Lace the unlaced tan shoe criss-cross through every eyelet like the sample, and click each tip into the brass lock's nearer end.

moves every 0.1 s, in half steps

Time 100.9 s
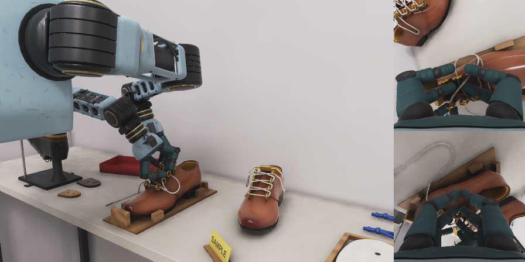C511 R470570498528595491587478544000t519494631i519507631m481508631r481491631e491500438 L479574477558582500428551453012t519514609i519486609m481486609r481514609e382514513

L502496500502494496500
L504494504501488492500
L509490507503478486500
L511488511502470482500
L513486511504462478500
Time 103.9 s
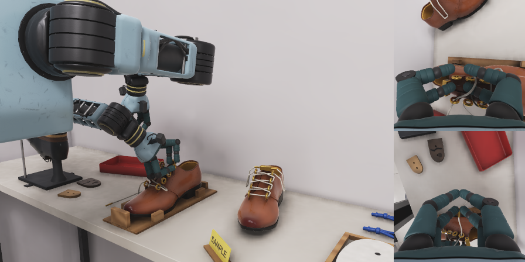C511 R449549515483595527575494566000t519494631i519507631m481508631r481491631e497497434 L483570481568569526459564435012t519514609i519486609m481486609r481514609e383523508

hold
hold
hold
hold
R494496503
R491492507 L500498498
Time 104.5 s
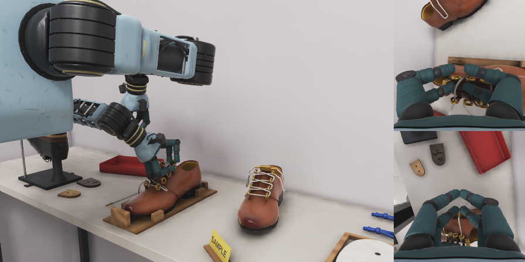C511 R448548516481594528575495566000t519494631i519507631m481508631r481491631e497498434 L483570481568569526459564435012t519514609i519486609m481486609r481514609e383523508

R483486514 L498492496
R480482516502502500500 L498484496500502500500
R482484520500510500500 L493476493504506502500
R492490521496526500500 L491470489511512505500
R512502521490556503500 L484476482527530513500
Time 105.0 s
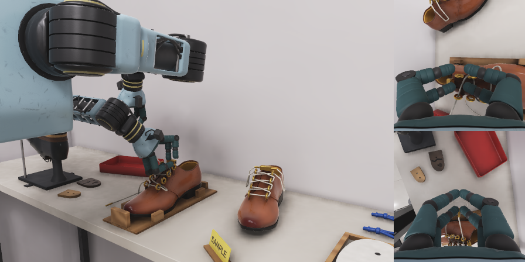C511 R445546520484594528580496560000t519494631i519507631m481508631r481491631e493496437 L482566480568569525456566439012t519514609i519486609m481486609r481514609e383522509

R532514519484586504500 L479484476544548520500
R550524515478606504500 L473492471557562526500e518446520
R556528512476616502500 L469496471563570530500e522438520
R559530510476620502500 L465500471566572532500e524434518
R561530506476622502500 L463500476566574532500
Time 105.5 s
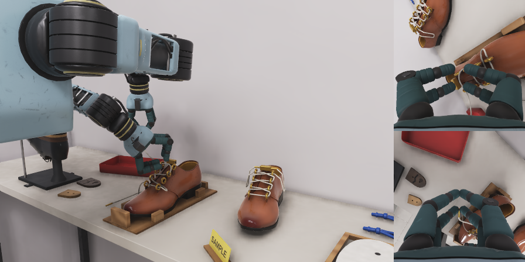C511 R455551523499598519599503490000t519494631i519507631m481508631r481491631e486495441 L477565475566571524428569493012t519514609i519486609m481486609r481514609e386512512

R560530498478624504500 L464500478568574531500
R557526488482624504500 L464498480568574533500
R553520472488624503500 L464498482568574533500e530430503
R548514457494624503500 L466496483568574533500e534424499
R545512445500624504500 L466494485568574533500e532424497
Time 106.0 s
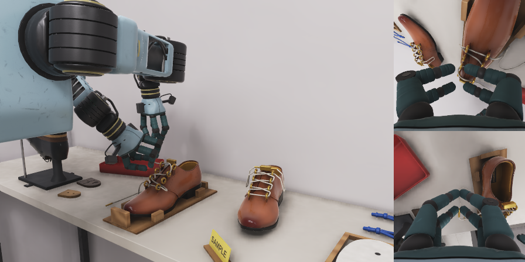C511 R466556519506600506557502418000t519494631i519507631m481508631r481491631e482496442 L469565471563574525430540559012t519514609i519486609m481486609r481514609e391499514

R540510440502624504500 L467494487566574534500e531422493
R538510438502624504500e565522465 L463492496566576534500e527418491
R534508436502622504500e559524464 L460492506564576534500e515414490
R530508435502606504500 L452492525562576534500e497408492
R527508431502584502500 L444492540560576534500e483402492
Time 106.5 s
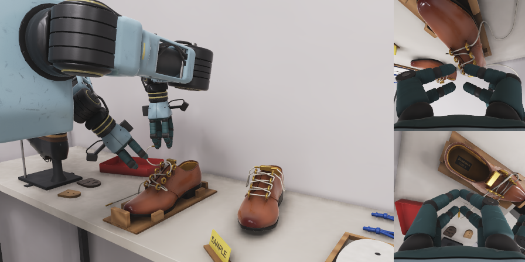C511 R474558507507600503480504402000t519494631i519507631m481508631r481491631e496500435 L461563473560576526469492595012t519514609i519486609m481486609r481514609e395482512

R529510429500564500500 L441490550560576536500e473398491
R527510429500548500500 L439490556558576538500e467402487
R524508437500534500500 L440488558558576538500e449428497
R519506450500524500500 L443488556556574537500e433456509
R513504467500516500500 L451488547549564531500e429482517
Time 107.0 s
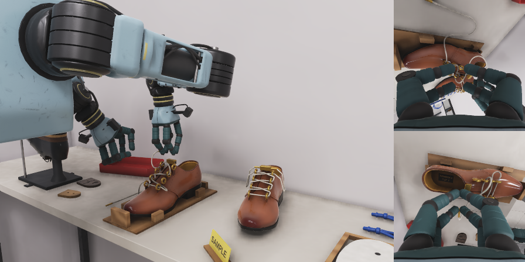C511 R479560495508600502453505412000t519494631i519507631m481508631r481491631e507503425 L450561484554579527526453585012t519514609i519486609m481486609r481514609e387465512

L464490540539552526500e437498516
L486492538526534517500e447510517
L510494539e459522516
L533496551e464530518
L551496563e470538517
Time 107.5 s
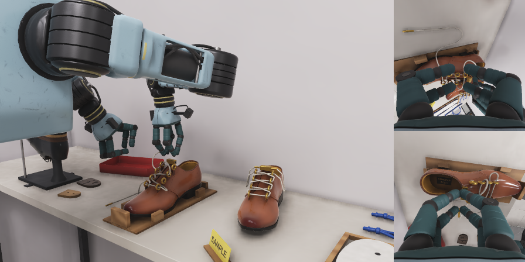C511 R479560494508600501450505413000t519494631i519507631m481508631r481491631e508503424 L450560493552581528546446571012t519514609i519486609m481486609r481514609e376467515

L557496571e474544517
L559498568e485546514
R498498498 L557506548e507542509
L555514525e530530503
L547516505
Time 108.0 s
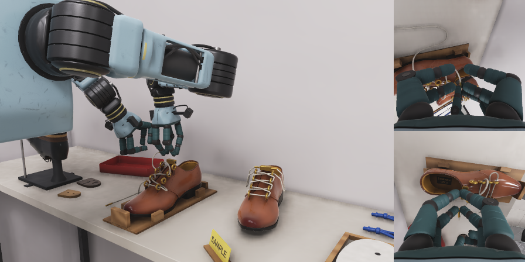C511 R479560494508600501450505413000t519494631i519507631m481508631r481491631e508503424 L461562504552581528546446571012t519514609i519486609m481486609r481514609e375475517

L538516496
L525510493
hold
hold
hold
hold
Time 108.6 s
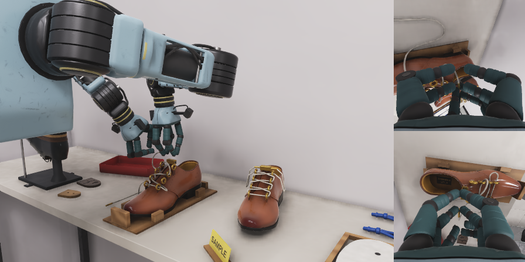C511 R479560494508600501450505413000t519494631i519507631m481508631r481491631e508503424 L466563503552581529545446571012t519514609i519486609m481486609r481514609e380477517

L506508497
L512516497
L514518497
L512514499
L506508499
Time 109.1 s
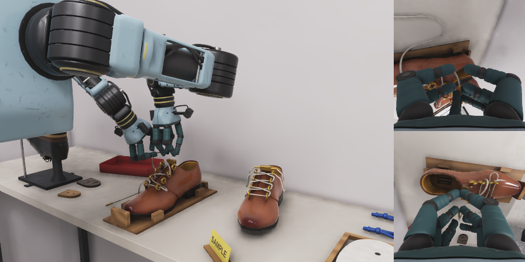C511 R479560494508600501450505413000t519494631i519507631m481508631r481491631e508503424 L468566503552581529545446571012t519514609i519486609m481486609r481514609e382479517

hold
hold
hold
Lt500495500i500505500m500505500r500495500
hold
Lt500495500r500495500
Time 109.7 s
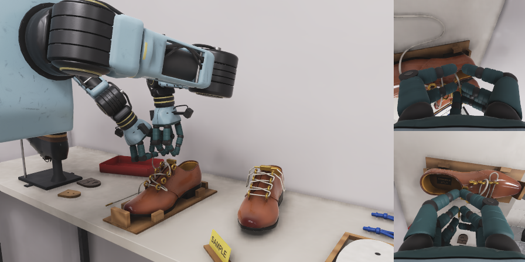C511 R479560494508600501450505413000t519494631i519507631m481508631r481491631e508503424 L468566503552581529545446571004t519510609i519490609m481490609r481511609e383479517

Lt500495500i500505500m500505500r500495500
Lt500495500i500505500m500505500r500495500
Lt500495500i500505500m500505500r500495500
Lt500495500i500505500m500505500r500495500
Lt500495500i500505500m500505500r500494500
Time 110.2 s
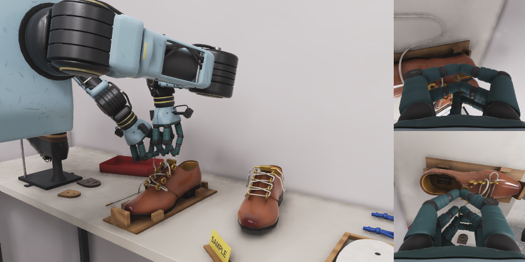C511 R479560494508600501450505413000t519494631i519507631m481508631r481492631e508503424 L468566503552581529545446571000t519505610i519493611m481494610r481507611e383479517

Lt500495499i500506499m500506499r500494499
Lt500498498i500503498m500503498r500497497
Lt500495496i500507495m500506495r500493494
Lt500492493i500511491m500511491r500489490
Lt500490492i500515488m500514488r500485488
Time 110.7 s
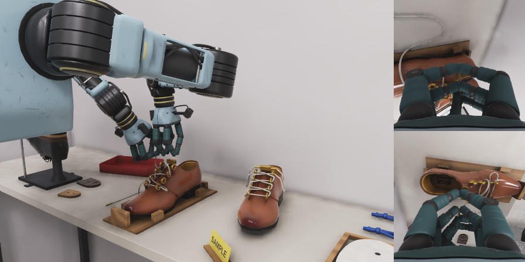C511 R479560494508600501450505413000t519494631i519507631m481508631r481492631e508503424 L468566503552581529545446571000t519504610i519494611m481495611r481506611e383479517

Lt500490491i500515487m500514488r500486488
Lt500491492
Li500514488
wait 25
Rt500501499m500496498r500504498
Rt500497500i500501500m500500499r500500499
Rt500494500i500505500m500504500r500496500
Rt500493500i500507500m500506500r500495500
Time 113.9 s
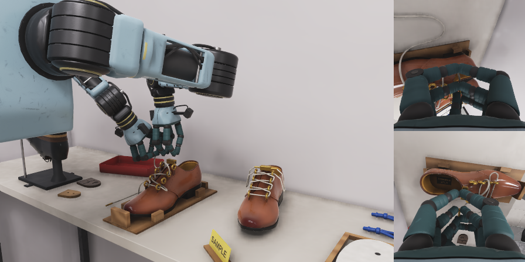C511 R479560494508600501450505413000t519491631i519508631m481509631r481490631e508503424 L468566503552581529545446571000t519504610i519494611m481495611r481506611e383479517

Rm500506500r500495500
Rm500504500r500497500
Rm500501500
hold
R502498496
R507496493
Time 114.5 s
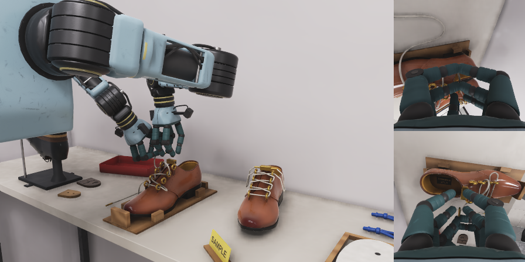C511 R479560494508600501450505413012t519486631i519514631m481514631r481486631e508503424 L468566503552581529545446571000t519504610i519494611m481495611r481506611e383479517

R515494486
R524492477498504500500
R531496469496510498500 L500500498498502502500
R538500460492516499500 L500506496495506507500
R536506458490520499500 L498512496487512515500e500502500
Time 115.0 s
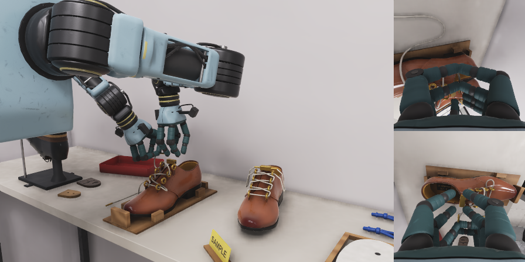C511 R484560489508600499447504415012t519486631i519514631m481514631r481486631e511503420 L468567503551581527547447571000t519504610i519494611m481495611r481506611e383479517

R532512461490518499500 L498520496482518522500e496508502
R523516472494514499500 L498520496478520524500e498514502
R512516483 L500518496480518520500e500514502
R505512491498504500500 L500510496483514514500
L500506496491508509500
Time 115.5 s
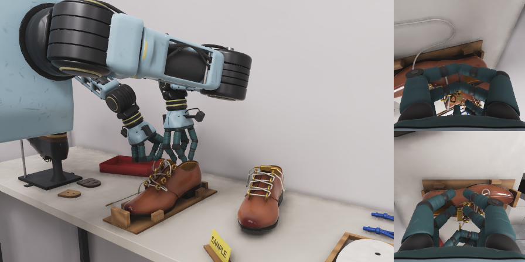C511 R489562484508599494439500420012t519486631i519514631m481514631r481486631e514504417 L467571503541590511561463570000t519504610i519494611m481495611r481506611e383481517

hold
hold
hold
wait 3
L498500498
L496500498
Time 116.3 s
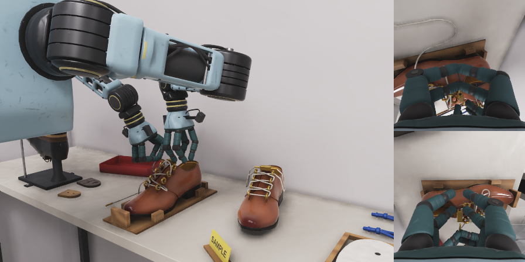C511 R489563484508599494439500421012t519486631i519514631m481514631r481486631e513504417 L468571502540591509563466570000t519504610i519494611m481495611r481506611e383481517

hold
hold
hold
hold
hold
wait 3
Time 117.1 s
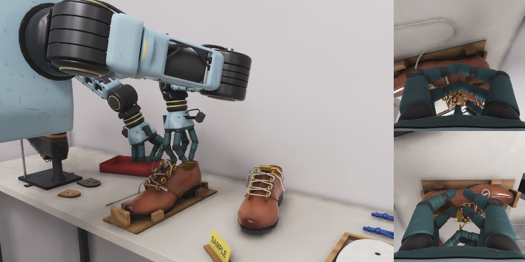C511 R489563484508599494439500421012t519486631i519514631m481514631r481486631e513504417 L467571502540591509563466570000t519504610i519494611m481495611r481506611e383481517

hold
hold
hold
hold
hold
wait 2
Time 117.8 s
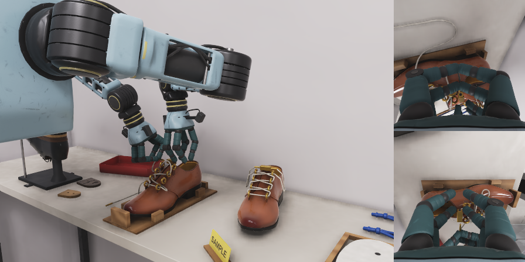C511 R489563484508599494439500421012t519486631i519514631m481514631r481486631e513504417 L467571502540591509563466570000t519504610i519494611m481495611r481506611e383481517

hold
hold
hold
hold
hold
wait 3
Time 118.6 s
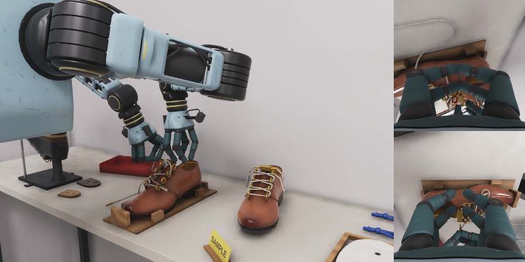C511 R489563484508599494439500421012t519486631i519514631m481514631r481486631e513504417 L467571502540591509563466570000t519504610i519494611m481495611r481506611e383481517

hold
hold
hold
hold
hold
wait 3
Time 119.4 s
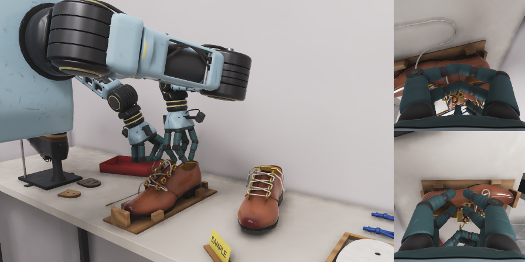C511 R489563484508599494439500421012t519486631i519514631m481514631r481486631e513504417 L467571502540591509563466570000t519504610i519494611m481495611r481506611e383481517

hold
hold
hold
hold
hold
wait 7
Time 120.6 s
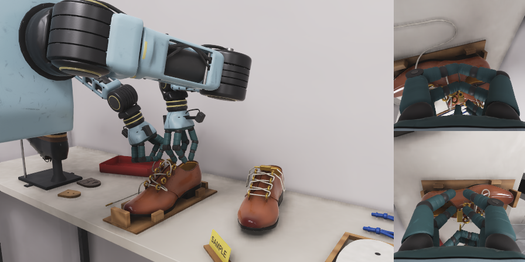C511 R489563484508599494439500421012t519486631i519514631m481514631r481486631e513504417 L467571502540591509563466570000t519504610i519494611m481495611r481506611e383481517

hold
hold
hold
hold
hold
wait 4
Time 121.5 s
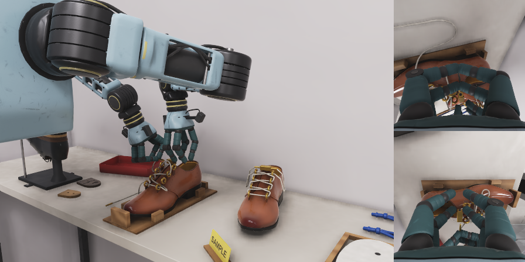C511 R489563484508599494439500421012t519486631i519514631m481514631r481486631e513504417 L467571502540591509563466570000t519504610i519494611m481495611r481506611e383481517

hold
hold
hold
hold
hold
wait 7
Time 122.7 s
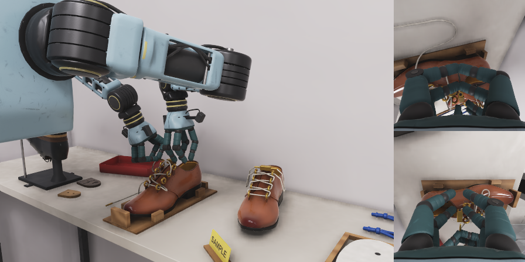C511 R489563484508599494439500421012t519486631i519514631m481514631r481486631e513504417 L467571502540591509563466570000t519504610i519494611m481495611r481506611e383481517

hold
hold
hold
hold
hold
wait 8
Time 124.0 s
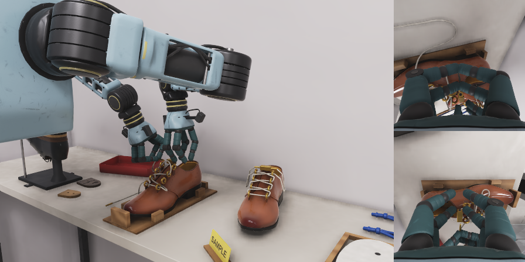C511 R489563484508599494439500421012t519486631i519514631m481514631r481486631e513504417 L467571502540591509563466570000t519504610i519494611m481495611r481506611e383481517

hold
hold
hold
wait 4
Rt500504500i500496500m500495500r500505500 L502498498496498504500t500489491i500516486m500516486r500484486
L504498496493494509500t500486487i500521479m500520479r500479479
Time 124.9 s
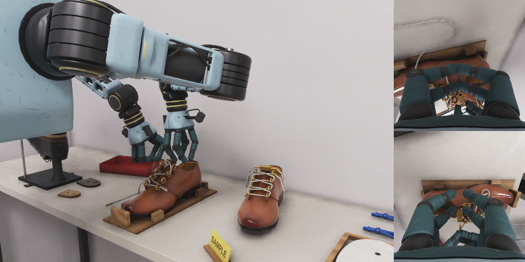C511 R489563484508599494439500421009t519488631i519513631m481512631r481488631e513504417 L467571503538592508563467570000t519504610i519494611m481495610r481505611e383481517

Rm500495500r500505500 L505498493489492511500t500486486i500521478m500521478r500479477
R500500498t500504500i500496500m500495500r500505500 L505498489489492511500
R498502498t500504500i500496500m500495500r500505500 L503498492493496509500t500486487i500521478
R498504500i500496500m500495500r500505500 L503498494
R496506500t500504500i500496500 L503498494498500502500
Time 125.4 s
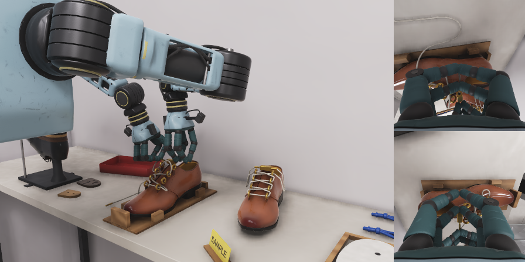C511 R489563484508599494439500421000t519493631i519508631m481507632r481493632e513504417 L468571501533594504562475574000t519503609i519494610m481495610r481505611e386481516

R496506500t500502500i500496499m500495498r500505498
Rt500511495i500483491m500481490r500519490
R498502498t500515492i500478487m500476486r500524486
Rt500508496i500488494m500486493r500514493
Rt500501500i500497499m500495498r500505498
hold
Rt500501499i500497498
Ri500497498m500495497r500505497
hold
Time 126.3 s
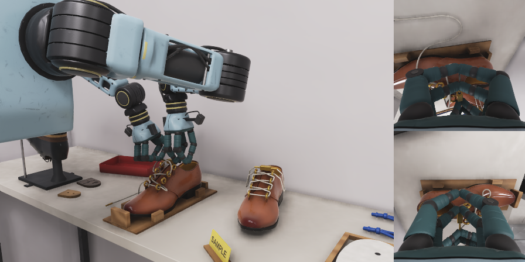C511 R488564484508599494439500421000t519494630i519507630m481506631r481494631e513505417 L469571501532595504562476574000t519503609i519494610m481495610r481505611e386481516

hold
hold
Rm500495498r500505498
hold
Rm500496498r500504498
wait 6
Rr500504498
hold
hold
hold
hold
hold
Rm500497498
Rr500503498
hold
hold
L500498496
L502498496
hold
L504498496
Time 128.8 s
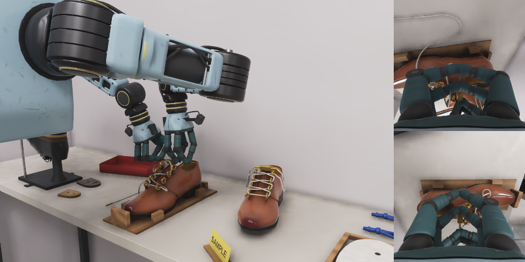C511 R488564484508599494439500421000t519494630i519507630m481506630r481493630e513505417 L469571501532595504562476574000t519503609i519494610m481495610r481505611e387481516

L503498494
L505498493
R496500500 L505498493
L505500493
hold
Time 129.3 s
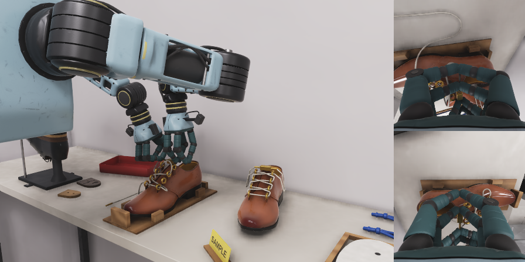C511 R488564484508599494439500421000t519494630i519507630m481506630r481493630e513505417 L470571500532595504562476574000t519503609i519494610m481495610r481505611e387481515

hold
Lt500487488i500521479m500520479r500479478
Lt500488490i500519482m500518482r500481482
R494498501 Lt500490492i500516486m500516486r500484485
Lt500492493i500514488m500513488r500486488
Lt500493495i500511491m500511491r500489491
Lt500495497i500508494m500508494r500492494
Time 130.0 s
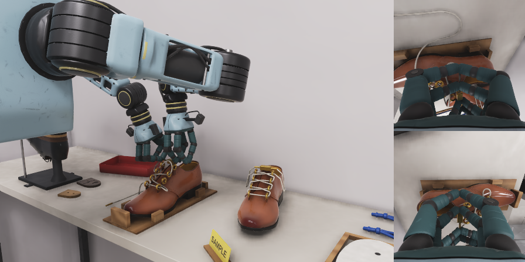C511 R488564484508599494439500421000t519494630i519507630m481506630r481493630e513505417 L470571500532595504562476574000t519504610i519494611m481495610r481505611e388482515

Rr500504499 Lt500496497i500507495m500506495r500493495
hold
hold
Lt500495497
hold
Rt500501499
hold
hold
hold
hold
hold
hold
Rt500502500
hold
hold
Rt500502499
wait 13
Rm500496499
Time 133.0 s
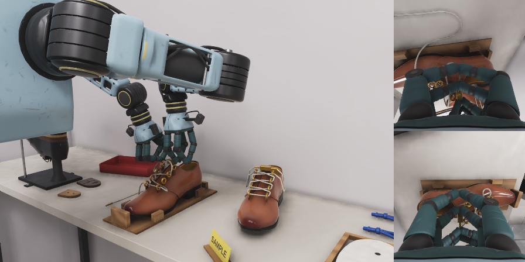C511 R488564484508599494439500421000t519493630i519507630m481506631r481493631e513505417 L470571500532595504562476574000t519504610i519493611m481494610r481505611e388482515

hold
hold
hold
hold
R496500500 Lm500507496
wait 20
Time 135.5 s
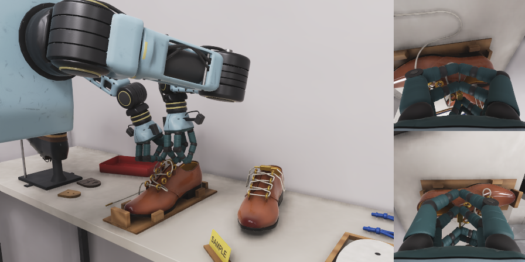C511 R488564484508599494439500421000t519493630i519507630m481506631r481493631e513505417 L470571500532595504562476574000t519504610i519493611m481494611r481506611e388482515

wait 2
R494500501 L501498494
L503498494
R492500503 L505498491
hold
R490500503 L505500491
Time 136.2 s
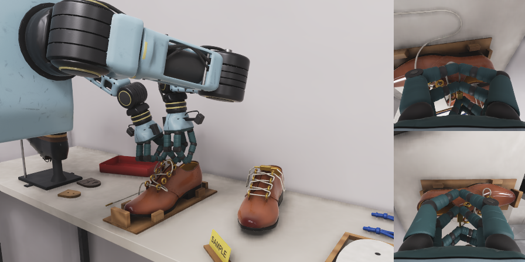C511 R488564485508599494439500421000t519493630i519507630m481506631r481493631e513505418 L470571499532595504562476574000t519504610i519493611m481494611r481505611e388482515

L505500491
hold
Rt500502499 L505500493
hold
hold
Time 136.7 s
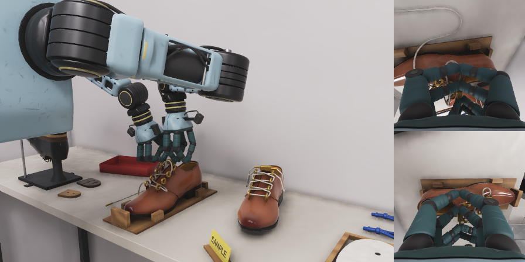C511 R488564485508599494439500421000t519493630i519507630m481506630r481493631e513505418 L471571499532595504562475574000t519504610i519493611m481494611r481506611e389482515

hold
Rr500504498
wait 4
R498502498 L498500498
R500502498m500497499 L494500501
R504500496 L492498503
R505500493 L490498503m500507495
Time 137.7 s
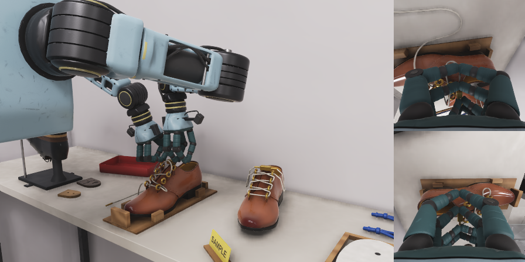C511 R488564485508599494439500421000t519493630i519507630m481506630r481493630e513505418 L471571499532595504562475574000t519504610i519493611m481494611r481506611e388482515

Lt500494496i500509494m500508494r500492494
Rm500497498
Lt500494495i500510493m500509493r500491493
Lt500493495i500510492m500510492r500490492
Li500511492
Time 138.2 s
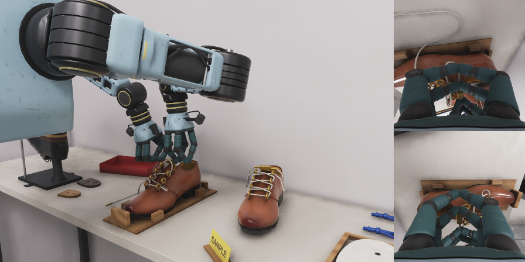C511 R489564484508599494439500421000t519493630i519507630m481506630r481493630e513505417 L470571500532595504562476574000t519504610i519493611m481494611r481506611e388482515

Li500512491m500511491r500489491
Lt500493495
Rm500497499 Lt500492494i500513490m500512490r500488490
Li500513489
Lt500491493i500514489m500513489r500487489
Li500514488m500514488r500486488
Li500515488
Lt500491492i500515487m500515487r500485487
Lt500490492i500516487
Li500516486m500516486r500484486
Lt500490491i500517485m500516485r500484485
Lr500483485
Lt500489491i500518484m500517484r500483484
Lt500489490i500518483r500482483
Lm500518483
Lt500488490i500519482m500518482r500482482
Lt500488490r500481482
Lt500488489i500520481m500519481r500481481
Li500520480m500519480r500480480
Lt500487488m500520479
Li500521479r500480479
Li500521478m500521478r500479478
Lt500487488
hold
hold
hold
hold
Rm500496499
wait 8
R500494496 Lm500520478
R502490496t500499500i500501500m500501499r500500499 Lt500493492i500515485m500514485r500486485
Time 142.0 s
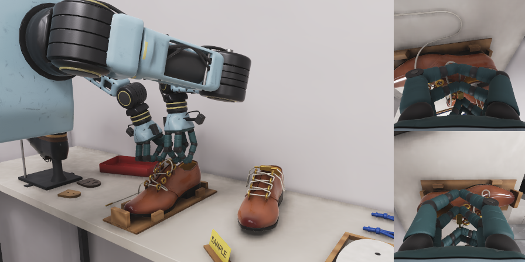C511 R489564484508599494439500421000t519493630i519507630m481506631r481493630e513505417 L470571500532595504562476574000t519503609i519494611m481495611r481505611e388482515

R503482494t500494500i500506500m500507500r500493500 Lt500504497i500502494m500501494r500499494
R505480489502498500500t500491501i500509501m500511501r500490501 L496498500t500510500i500493498m500492498r500508498
R508482475513494507500t500493501i500507501m500509501 L492492501t500510501i500492500m500491499r500509499
R510488457528486517500r500495501 L488484501500496500500t500507502i500493501
R509504435543480528500m500501500 L477470506498484502500r500504501
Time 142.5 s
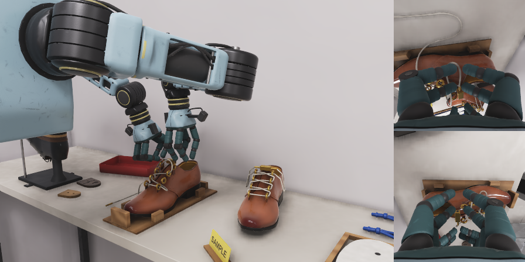C511 R490561481505600500442503419013t519485631i519514631m481516631r481484631e517504411 L469570500532595504562476575009t519513609i519488609m481487609r481513609e387481516

R506520419554474535500r500501500 L463458512494468505500
R499538426547476531500r500501500 L446446520491440509500e460462504
R490550445534482523500m500499500 L434440523487416511500e458458502
R487554467t500501500 L433450515483394512500e470462499
R486550485509496505500m500499500 L440464502479380512500e484474498
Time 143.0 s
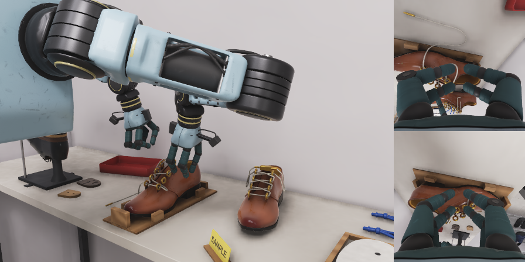C511 R490568470485595527451517414013t519485631i519515631m481515631r481485631e524509384 L459560504525596510527483595011t519514609i519486609m481486609r481514609e379474517

R489534493i500499500m500499500r500501500 L453476489477372510500e501480494
Rm500499500 L462482480477366510500e511484493
L467484475477364510500e512490495
L471484473477364510500e516494494
L475486476477366510500e510496497
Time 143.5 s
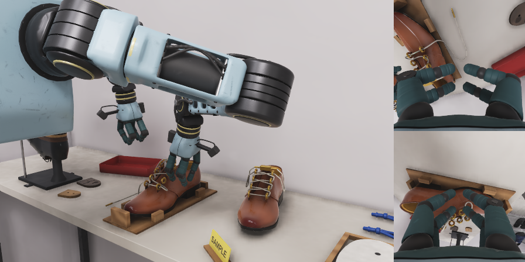C511 R488572469484595528452518414012t519486631i519514631m481514631r481486631e524511382 L451557500508599509441498581011t519514609i519486609m481486609r481514609e379471516

L478488478479366510500e506496497
L482498480482366506500e508498497
L484508478488364503500e508498497
L486518477492364501500e508498497
L486526479496364500500e510498497
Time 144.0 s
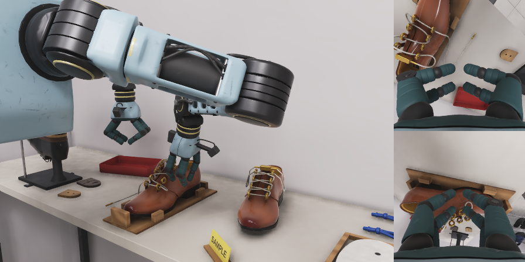C511 R488572469484595528452517414011t519486631i519514631m481514631r481486631e524511382 L447557496500600501400500501011t519514609i519486609m481486609r481514609e380470515

L486528483498364500500e512498497
L484530485500364500500
L483530490500364500500
L479532492500364498500
L479534496500364498500e495520507
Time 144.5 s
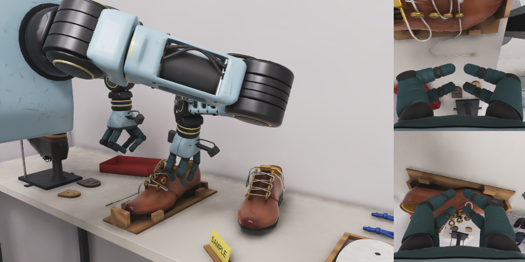C511 R488572469484595528452517414011t519486631i519514631m481514631r481486631e524511382 L445563494500600500441500419011t519514609i519486609m481486609r481514609e382470515

L479538496500364498500e493526509
L482544498502366498500e489540513
L484550500502366496500e491548513
L484554500502366496500e493548511
L482554500502368496500e487562511
